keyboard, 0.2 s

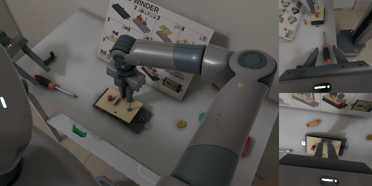R -28 798 484, 0 100 0, 83 0 -56, 17. L -363 791 570, 63 72 -29, -42 0 -91, 62. Base. Camera 850, 2 85 53, 100 -3 0

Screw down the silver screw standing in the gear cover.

R> d1 w1 q24
